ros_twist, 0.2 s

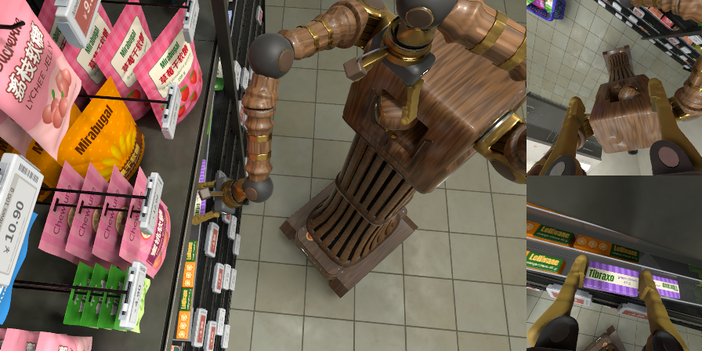R 624 -204 1161, 59 -52 -62, -66 -75 0, 79. L 299 7 1599, 0 0 -100, 0 -100 0, 100. Camera 715 194 2208, -24 -31 -92, -77 64 -1

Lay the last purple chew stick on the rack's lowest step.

right_twist: {linear: {x: 0.024, y: -0.019, z: -0.021}, angular: {x: 0.00, y: 0.00, z: 0.00}}
right_gripper: {position: 0.068}
left_twist: {linear: {x: 0.000, y: 0.000, z: 0.000}, angular: {x: 0.00, y: 0.00, z: 0.00}}
left_gripper: {position: 0.100}
